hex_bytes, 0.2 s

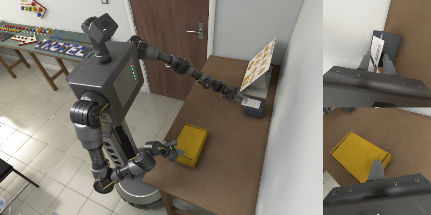R -16 1028 598, 68 70 24, 33 0 -94, 0. L 441 1082 1017, 80 26 -54, -23 97 12, 34. Base. Camera 1944, -9 73 68, 99 13 0

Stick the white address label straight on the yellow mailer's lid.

7FF8027FC800800800FFF8047FA830800800800AFF800800800
